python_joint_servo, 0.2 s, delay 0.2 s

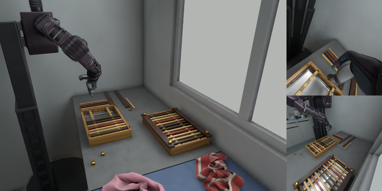R joints 39 77 -88 128 74 -34 -45, 246 -187 160, 0 -6 -100, 3 100 -6, 10, tips 13 23 105, 13 55 105, 6 36 62, -8 34 55, -18 33 50. Torso joints 849. Base. Camera -52 -1330 614, 47 80 -38, 86 -51 -1
arm.servo_j([0.674, 1.341, -1.530, 2.228, 1.294, -0.592, -0.780])
arm.gripper.move(0.010)
arm.move_thumb(0.013, 0.023, 0.105)
arm.move_index(0.013, 0.055, 0.105)
arm.move_middle(0.006, 0.036, 0.062)
arm.move_ring(-0.008, 0.034, 0.055)
arm.move_little(-0.018, 0.033, 0.050)
torso.move(0.849)
base.move(0.000, 0.000, 0.000)

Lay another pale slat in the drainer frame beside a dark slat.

arm.servo_j([0.605, 1.050, -1.497, 2.053, 1.144, -0.507, -0.580])
arm.move_middle(0.006, 0.037, 0.062)
